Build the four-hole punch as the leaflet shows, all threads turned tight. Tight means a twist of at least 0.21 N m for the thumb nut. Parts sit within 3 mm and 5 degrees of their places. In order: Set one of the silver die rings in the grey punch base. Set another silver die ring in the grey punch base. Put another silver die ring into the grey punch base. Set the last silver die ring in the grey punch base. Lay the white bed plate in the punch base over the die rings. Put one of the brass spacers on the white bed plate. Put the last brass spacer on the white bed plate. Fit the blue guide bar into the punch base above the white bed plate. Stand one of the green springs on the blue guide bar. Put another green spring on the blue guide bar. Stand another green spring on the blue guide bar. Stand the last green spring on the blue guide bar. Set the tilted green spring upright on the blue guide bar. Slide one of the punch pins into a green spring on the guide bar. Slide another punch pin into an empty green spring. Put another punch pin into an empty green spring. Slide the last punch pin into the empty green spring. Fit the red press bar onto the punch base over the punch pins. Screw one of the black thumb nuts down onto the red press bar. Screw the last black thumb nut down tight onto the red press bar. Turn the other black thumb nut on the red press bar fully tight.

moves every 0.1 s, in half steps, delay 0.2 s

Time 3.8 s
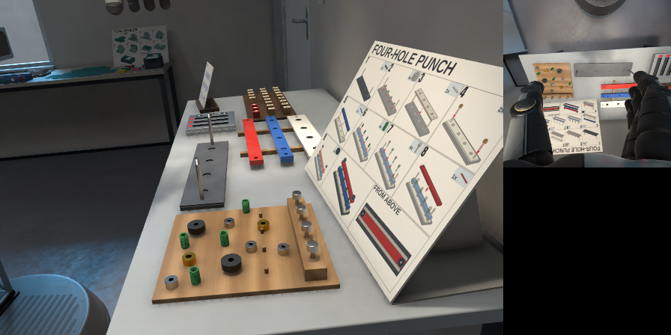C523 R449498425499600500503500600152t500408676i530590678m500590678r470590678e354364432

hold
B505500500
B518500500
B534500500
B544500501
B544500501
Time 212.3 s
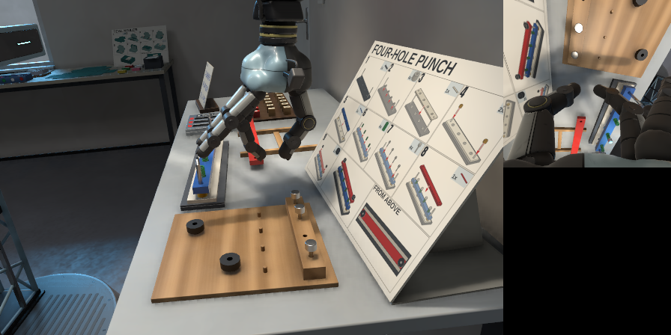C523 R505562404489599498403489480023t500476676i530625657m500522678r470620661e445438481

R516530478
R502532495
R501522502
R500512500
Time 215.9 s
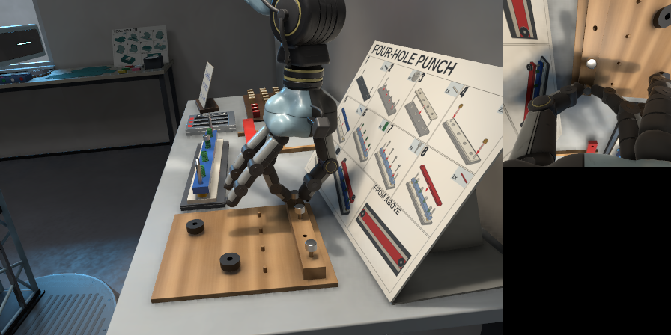C523 R512577394490599499402490485011t500482676i530610669m500517678r470608669e451452471

R498480501e497494510
R498478501i500495503
R501476502
R500472500
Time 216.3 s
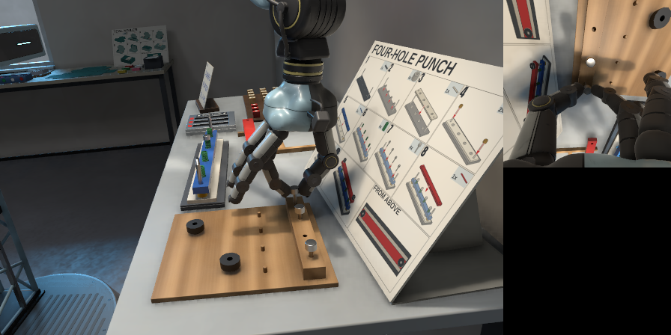C523 R512574394490599498402490485011t500482676i530604672m500517678r470602673e451451471

R499470498
R500470500
R500476500
R500484500
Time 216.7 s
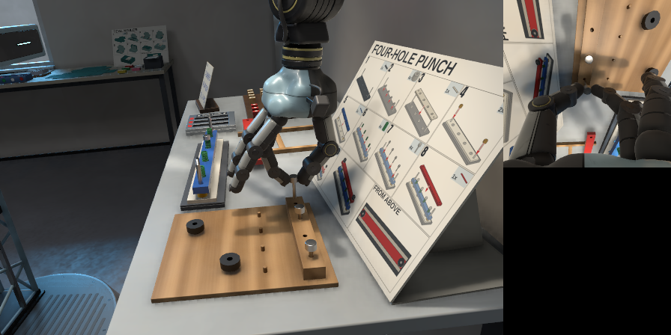C523 R512568394490599498402490485011t500482676i530601674m500517678r470600674e450447472

hold
hold
hold
R496488501
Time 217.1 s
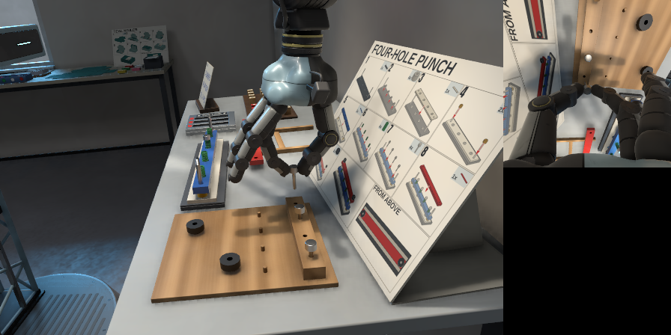C523 R512565394490599498402490485011t500482676i530601674m500517678r470600674e449445472

R491476505
R468470517
R443472532
R425472545e468446562
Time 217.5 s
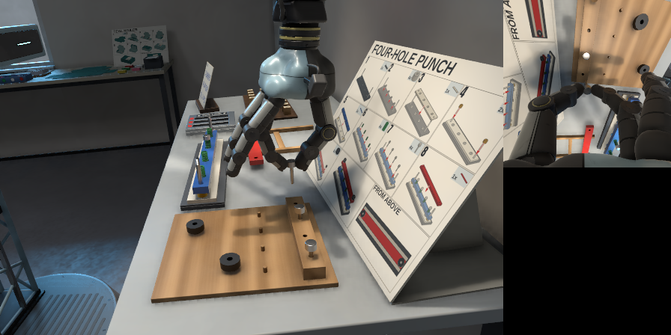C523 R511562395490599499402490485011t500482676i530601674m500517678r470600674e448443473

R414472551
R410474552
R410474552
R411474550e453448554
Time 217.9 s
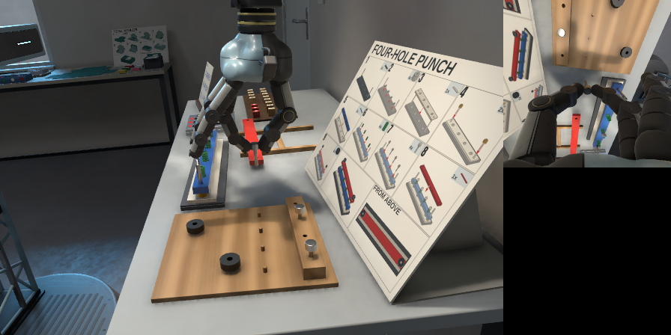C523 R492555406491600498402491485011t500482676i530601674m500517678r470600674e439427488

R417478548
R428484542
R440494533
R463514521
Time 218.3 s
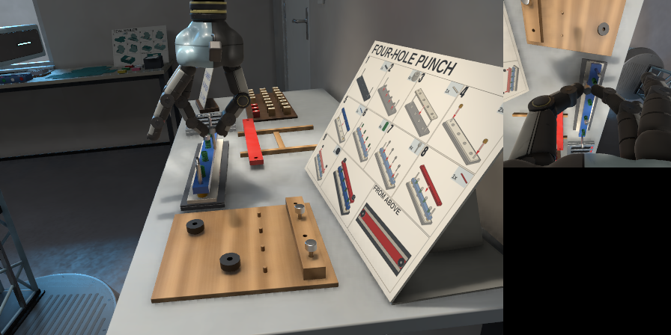C523 R476551415491600498401491485011t500482676i530601674m500517678r470600674e431419496

R486530509
R498530501
R499520498
R500508500
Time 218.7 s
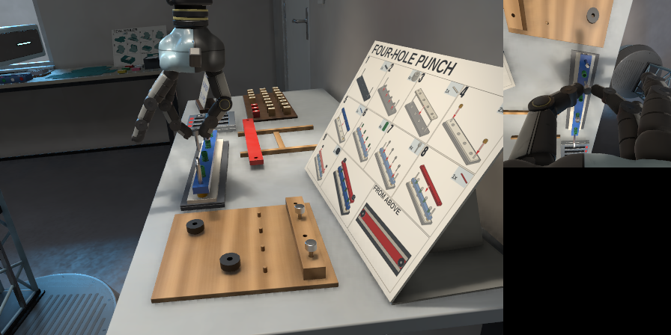C523 R469555419490599498402490485011t500482676i530601674m500517678r470600674e428415499

hold
hold
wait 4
R500510500
R499520498e511518501
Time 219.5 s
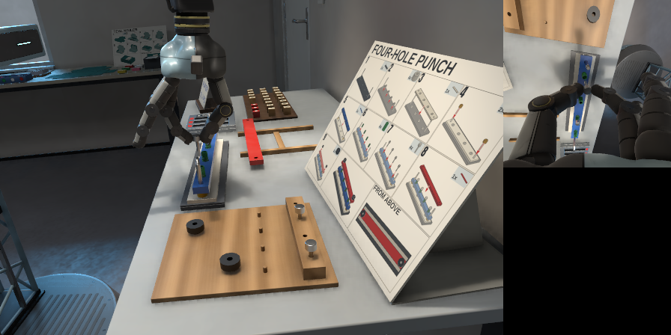C523 R469556419490599498402490485011t500482676i530601674m500517678r470600674e429417499

R499524498
R499524498
R500520500
R500518500
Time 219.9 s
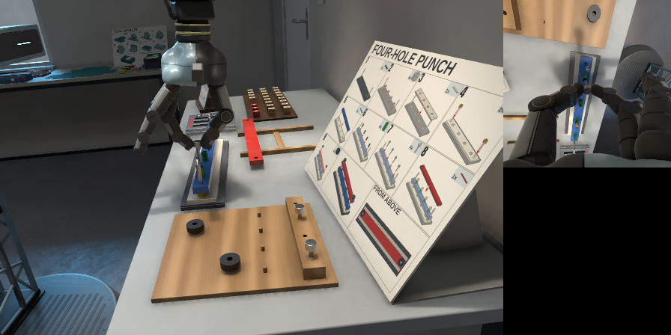C523 R469561419490599499402490485011t500482676i530601674m500517678r470600674e431420499

R500522500
R500526500
R500520500
R500514500
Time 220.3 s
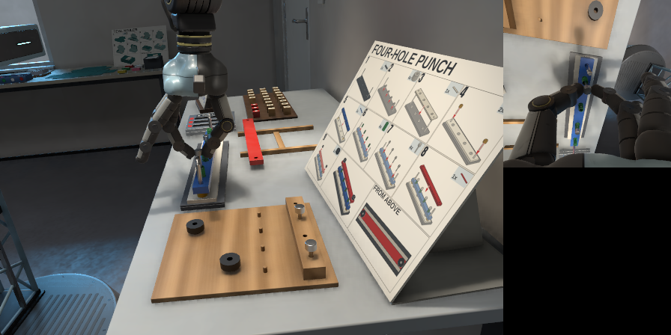C523 R469565419490599499402490485011t500482676i530601674m500517678r470600674e433422498

R500510500
R500508500
R500504500
hold
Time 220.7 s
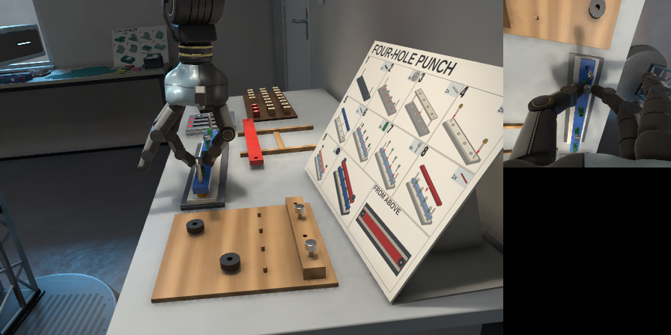C523 R469568419490599499402490485011t500482676i530601674m500517678r470600674e434424497

hold
R500502500
R500506500
R500506500
R500506500t500505498m500494498
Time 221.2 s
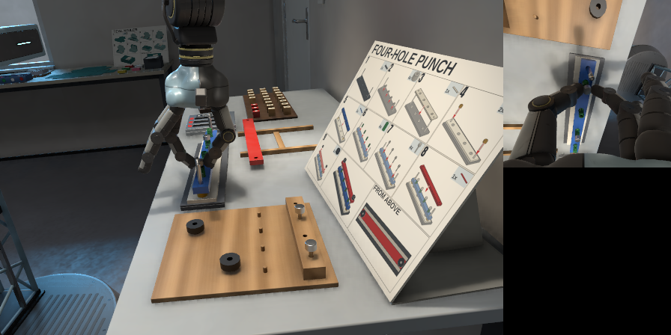C523 R469569419490599499402490485011t500482676i530601674m500517678r470600674e434425497

Rt500502500m500498500
Rt500499500m500501500
hold
Rt500499500m500501500
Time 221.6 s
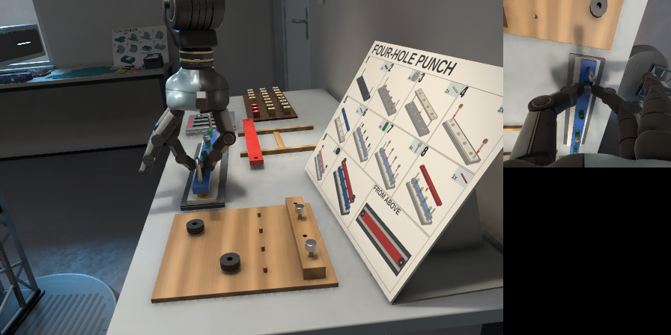C523 R469570419490599498402490485012t500482676i530601674m500517678r470600674e435425497

Rt500499500
Rt500496500m500503500
Rt500495500m500504500
Ri500502499r500502499
Ri500512492m500501500r500513492
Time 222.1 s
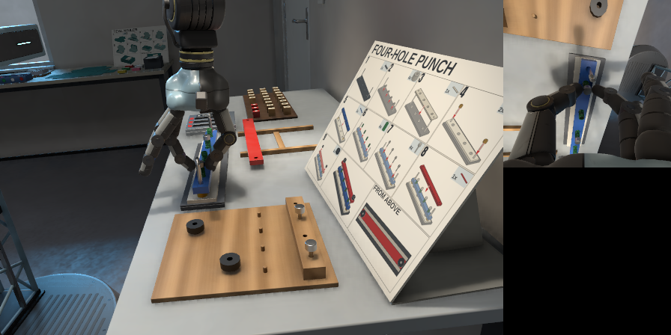C523 R469570419490599499402490485018t500479676i530601674m500520678r470600674e435425497

Ri500516490r500516490
Ri500516489r500516489
Ri500512491r500512490
Rr500508493
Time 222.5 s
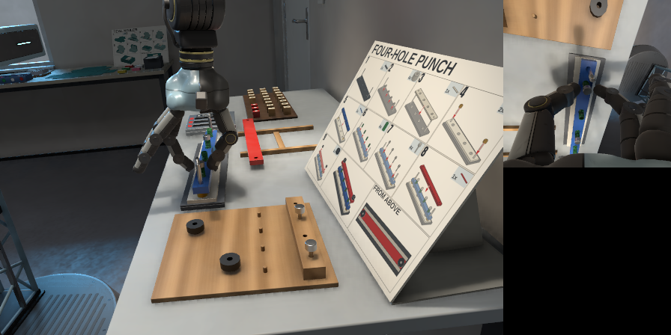C523 R469570419490599499402490485023t500476676i530614666m500522678r470613666e435425497

Ri500505496r500506495
R499498498i500504497
R499488498
R500476500
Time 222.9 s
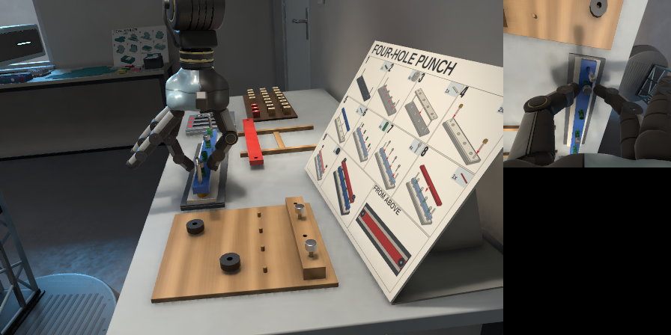C523 R469570419490599499402490485023t500476676i530622659m500522678r470624657e435425497

R505452496e486478507
R513434489i500501499e483472506
R533436472
R554448454
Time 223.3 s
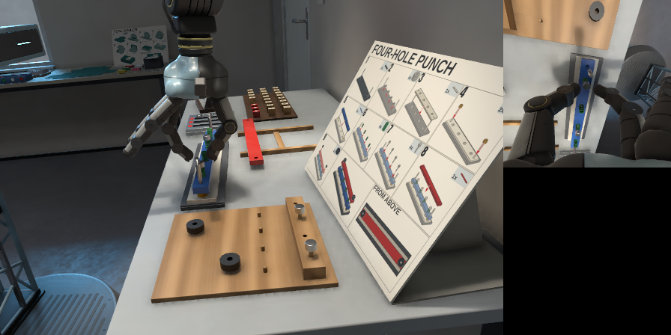C523 R470563418490599498402490485023t500476676i530624657m500522678r470625657e433422498

R570464440
R575478436
R576490433e539542446
R577502433
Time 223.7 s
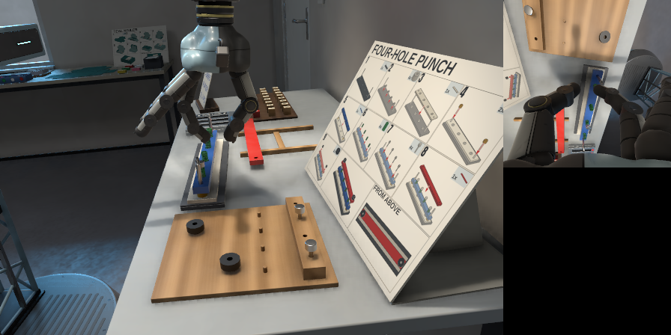C523 R484552406489599499402489485023t500476676i530625657m500522678r470625657e436423489

R575516434
R573526437
R570534440
R566538446
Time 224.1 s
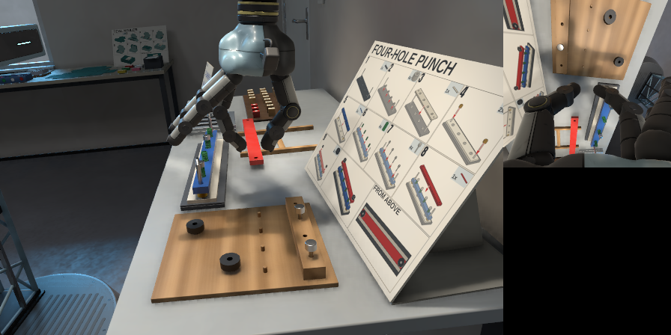C523 R498554394489599499402489485023t500476676i530625657m500522678r470625657e443431479

R553540456
R540540467
R523540481e512540479
R508538493t500500499
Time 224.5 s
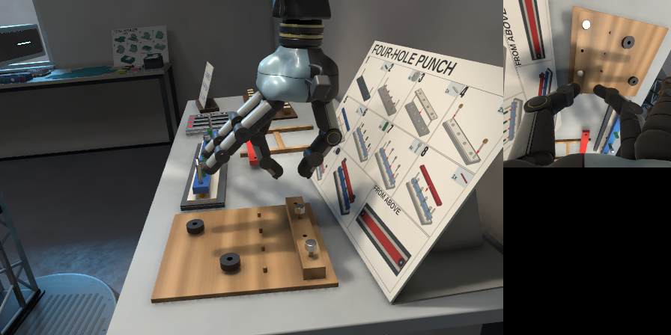C523 R511562383489599499402488485023t500476676i530625657m500522678r470625657e450444465

R501530502
R500516500
R500508500
hold
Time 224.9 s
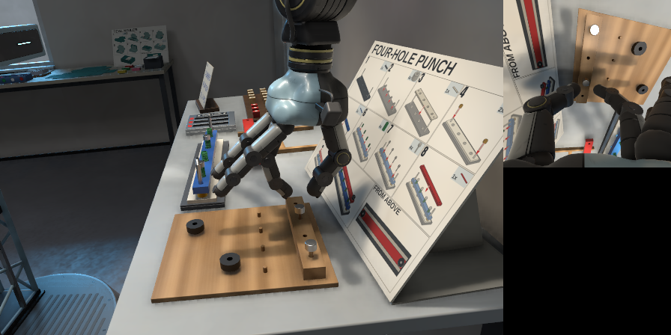C523 R513569382489599499402489485023t500476676i530625657m500522678r470625657e452451462

hold
hold
hold
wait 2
R498510501
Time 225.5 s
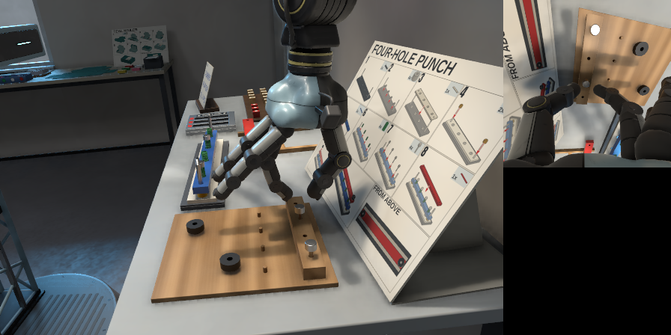C523 R513570382490599499402490485023t500476676i530625657m500522678r470625657e452451462

R496522501
R496530501
R498528501
R500522500
R500514500
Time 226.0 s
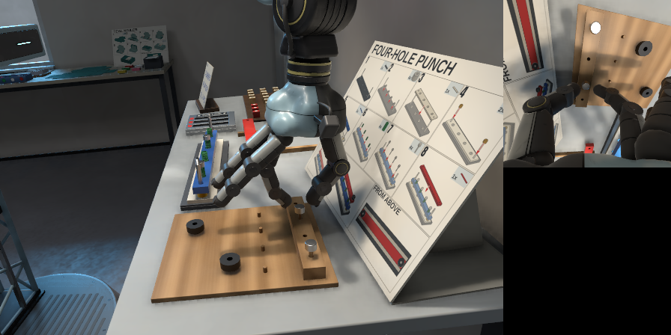C523 R513574382490599499402489485023t500476676i530625657m500522678r470625657e452453462

hold
hold
Rt500501500m500498500
Rt500504500m500495500
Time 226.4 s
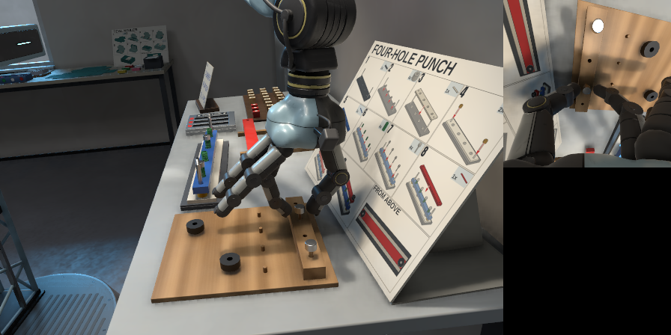C523 R513577382490599499402490485023t500476676i530625657m500522678r470625657e453455461

Rm500495500
Rt500504500m500495500
Rt500504500m500495500
Rt500504500m500494500
Rt500501499i500499501m500496498r500499501
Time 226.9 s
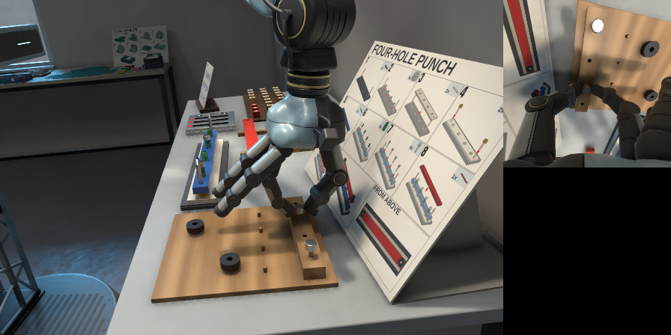C523 R513577382490599499402490485015t500479676i530625657m500517678r470625657e453455461

Rt500504498i500493506m500492496r500494505
Rr500493506
Rt500506498i500492506r500492506
Ri500492506r500492506
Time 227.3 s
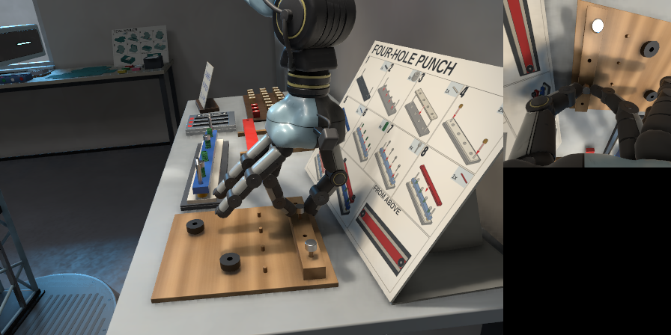C523 R513577382490599499402490485012t500480676i530621660m500515678r470621660e453455461

Ri500492506r500492506
Ri500492505r500492505
Ri500492505r500492505
R500494500i500492505r500493504
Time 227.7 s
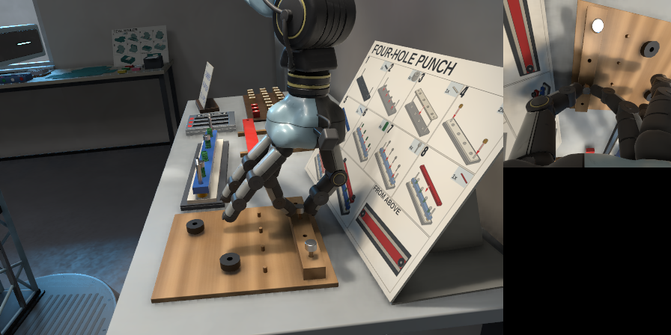C523 R513577382490599499402490485011t500480675i530611668m500515678r470611668e453455461

R500486500i500492504r500493504
R500478500
R500476500
R500474500
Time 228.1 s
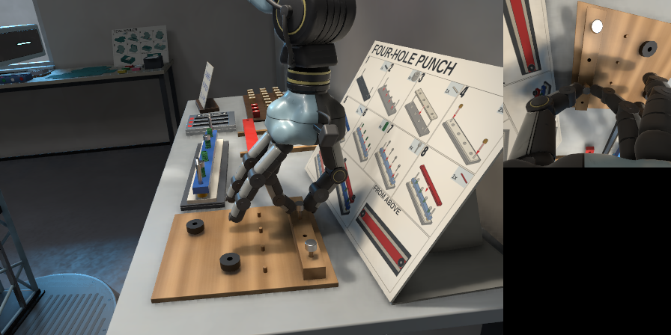C523 R513574382490599499402490485011t500480675i530601673m500515678r470602673e452453461

R499474498
R499472498e498492507
R500470500e497490510
R501474502
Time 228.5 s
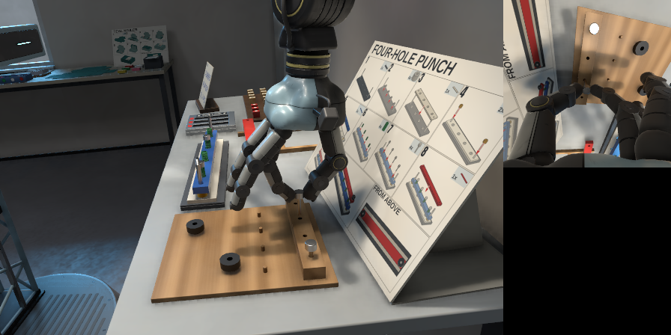C523 R513569382490599499402490485011t500480675i530600673m500515678r470601673e452450462

R500484500
R500494500
R500498500
hold
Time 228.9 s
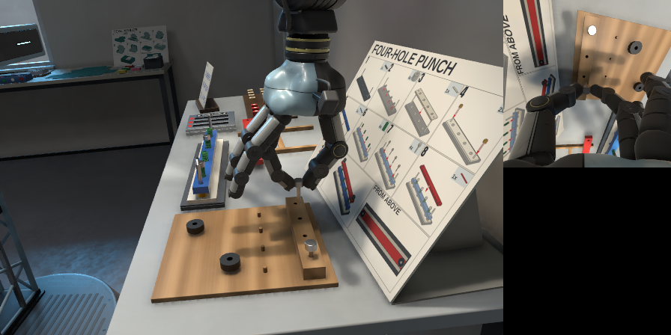C523 R513565382490599499402490485011t500480675i530600673m500515678r470601673e451448463

hold
R499490503
R492478509
R476472529500498500500
R459476552500496500500
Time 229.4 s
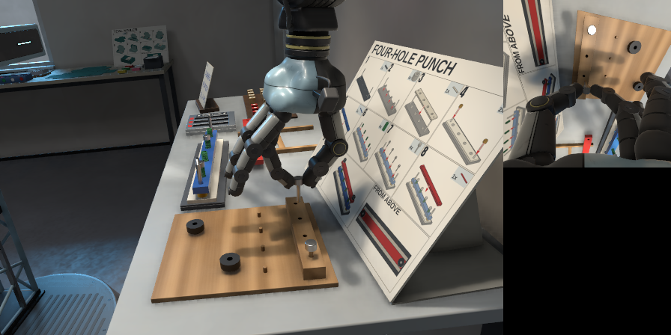C523 R513564382490599499402490485011t500480675i530600673m500515678r470601673e451448463

R446478571500494500500
R439480580501492502500e467448581
R435482582499492503500
R435482582499494503500
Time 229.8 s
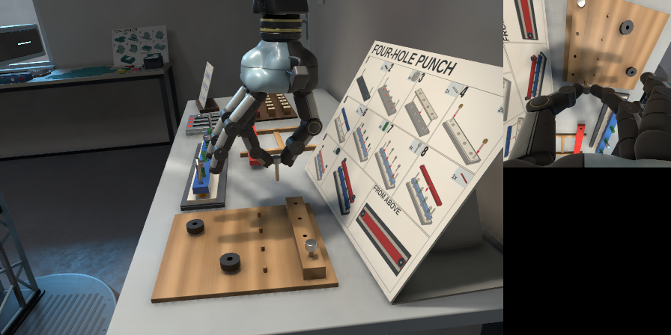C523 R503559394491600498402490482011t500481675i530600673m500515678r470601673e447438474

R436480583501494502500
R435482582501492502500
R437482581501492502500e449456568
R438482583501494502500
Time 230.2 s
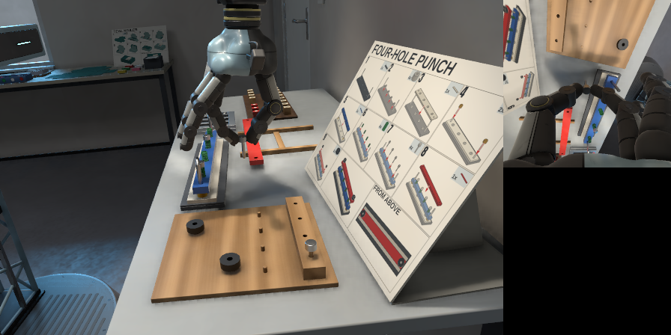C523 R489555412491600498403490477011t500481675i530600673m500515678r470601673e438426490

R439482580501494502500
R441484575501492502500
R449490566501494502500
R458502555499496503500
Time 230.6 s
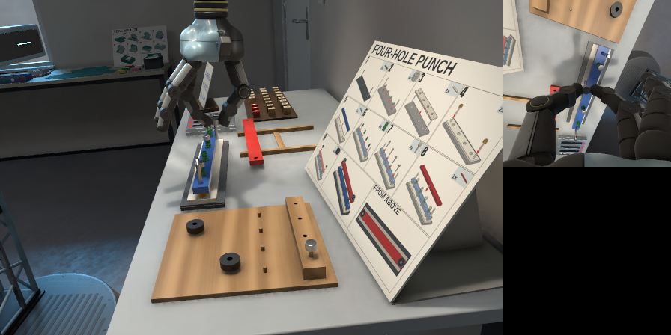C523 R476551429491600497405491472011t500481675i530600673m500515678r470601673e426415504

R475518532e488504525
R491532511501498502500e508518510
R499530503e515518499
R500520500e510512499
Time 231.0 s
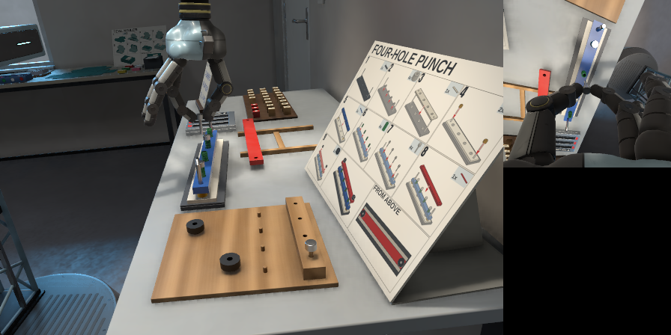C523 R468553439490599496406490469011t500481675i530600673m500515678r470601673e418411512

hold
hold
hold
hold
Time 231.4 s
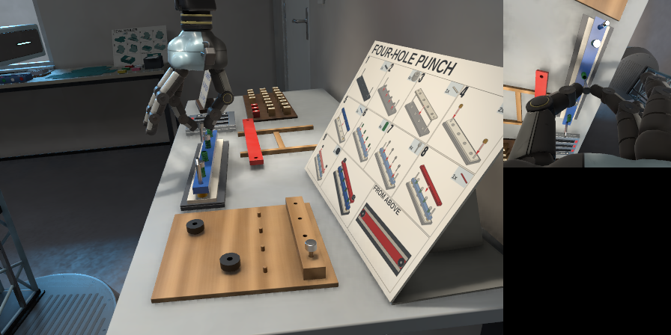C523 R468556439490599496406489468011t500481675i530600673m500515678r470601673e420414512

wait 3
R497508499501500496500
R497516499502500493500
R497520499
R497520499501500496500
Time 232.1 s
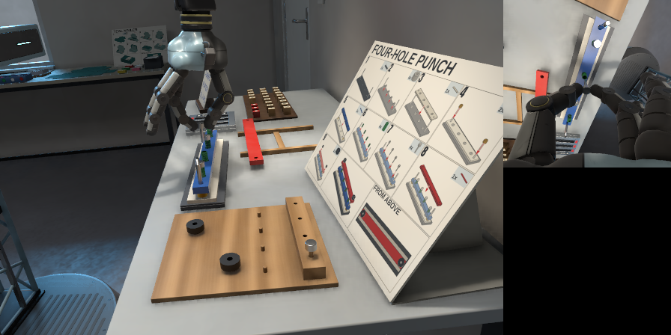C523 R468558439492600497405491469011t500481675i530600673m500515678r470601673e420413510

R497518499
R499516498
R502518499
R500520500
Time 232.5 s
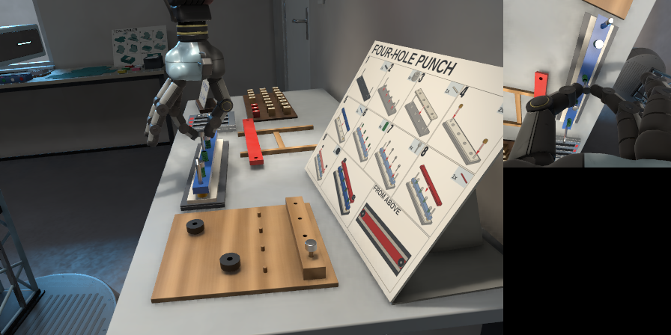C523 R467561439494600498405494468011t500481675i530600673m500515678r470601673e421414509

R498520501
R500518500
R500516500
R499512498
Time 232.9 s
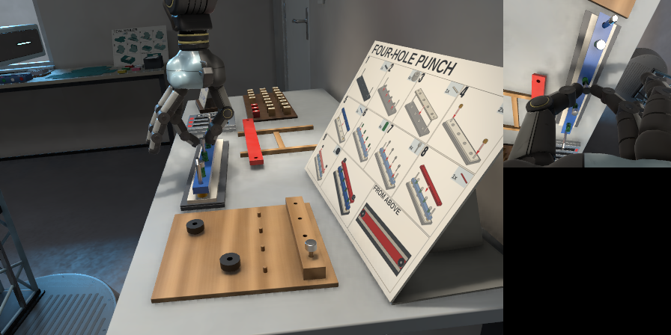C523 R467565439494600497405494468011t500481675i530600673m500515678r470601673e423416509

R499508498
R500506500
hold
hold
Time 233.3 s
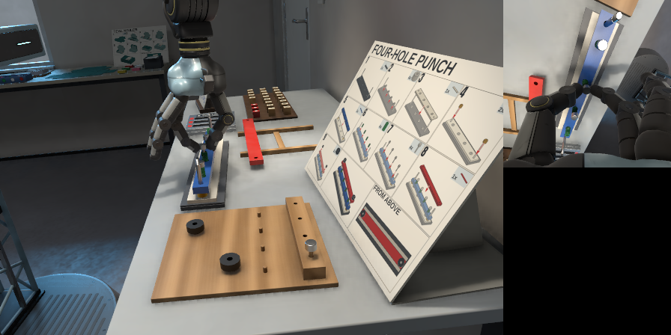C523 R468568438494600497405494468011t500481675i530600673m500515678r470601673e425418508

R500500500
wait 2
R500502500
R500506500
R500506500
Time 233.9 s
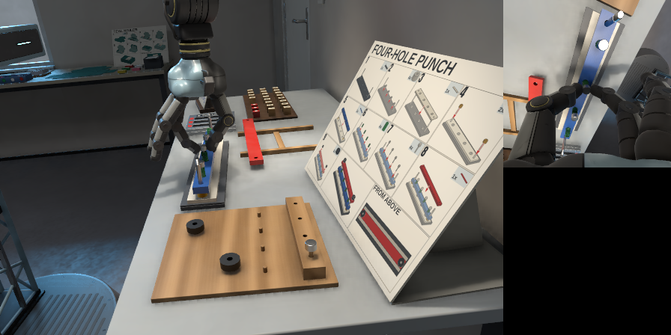C523 R468569439494600497405494468011t500481675i530600673m500515678r470601673e425418508

R500506500t500504499m500495499r500499500
Rt500501500m500498500
Rt500499500m500501500r500501500
Rr500501500
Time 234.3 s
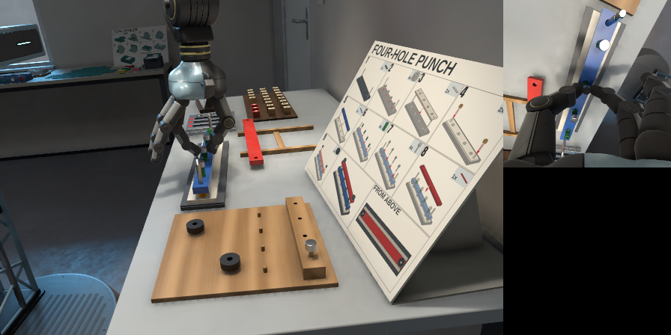C523 R468570439494600497405494468012t500481675i530600673m500515678r470600673e426419508

Rt500499500
Rt500499500m500501500
Rt500497500m500503500
Rt500496500m500504500
Ri500502499r500501499
Rt500499500i500512493m500503500r500512493
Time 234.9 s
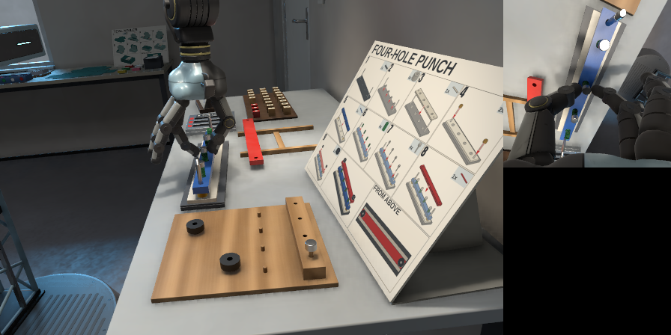C523 R468570439494600497405494468017t500478676i530600673m500518678r470601673e426419508

Ri500515491r500516490
Ri500514491r500516489
Ri500511492r500512491
Ri500509493r500508493
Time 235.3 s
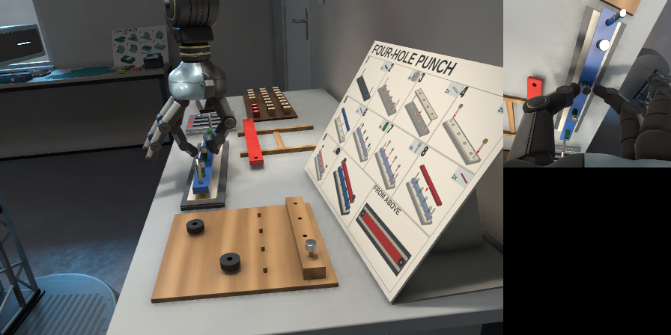C523 R468570439494600497405494468023t500476676i530612667m500521678r470614666e426419508

Ri500507495
R500498500i500505496r500503498
R500488500i500503498e495496504
R501474497e489488506
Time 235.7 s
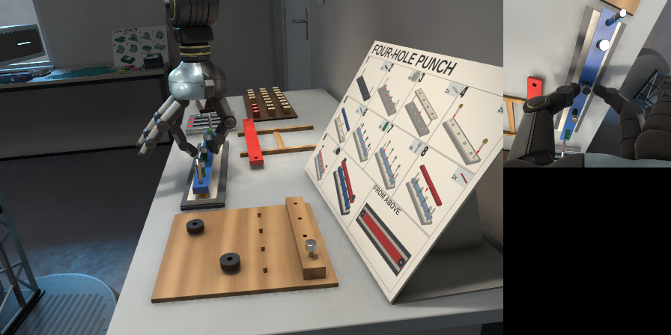C523 R468570439494600497405494468023t500476676i530623658m500522678r470623658e426419508

R509456482e490482497
R520446461e498482482
R535456435501500502500e517498464
R547472416499500504500
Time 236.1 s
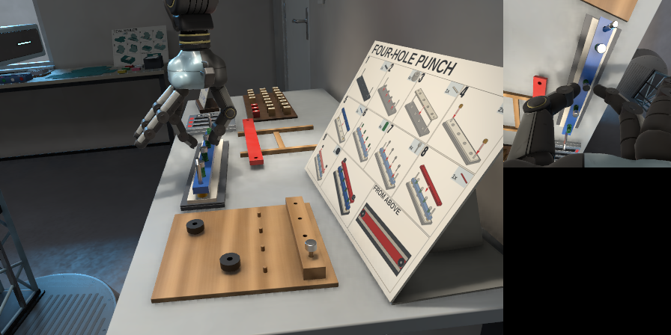C523 R470562435495600497405494468023t500476676i530625657m500522678r470624657e424415507

R553480408
R554478405499500503500
R552482404e544530436
R552488406e543536434
